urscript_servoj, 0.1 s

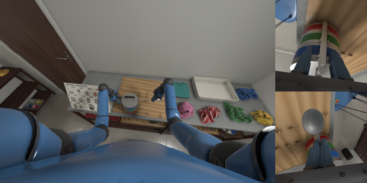R joints -2 21 79 27 -112 -79, 508 -111 186, -25 41 -88, -96 -2 26, 5. L joints 10 10 91 26 -103 -92, 496 193 163, 2 -43 -90, 100 5 0, 40. Torso joints 827. Base. Camera 100 4 940, 55 4 -84, 7 -100 0
servoj([-0.0282, 0.3644, 1.3737, 0.4691, -1.9590, -1.3747]) # right
rq_move(243) # right
servoj([0.1794, 0.1719, 1.5904, 0.4568, -1.7964, -1.5996]) # left
rq_move(146) # left
set_torso([0.827])
set_base([0.000, 0.000, 0.0000])

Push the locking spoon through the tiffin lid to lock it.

servoj([-0.0606, 0.3641, 1.3736, 0.4760, -1.9397, -1.3404]) # right
rq_move(255) # right
servoj([0.1789, 0.1726, 1.5871, 0.4610, -1.7969, -1.6030]) # left
rq_move(147) # left
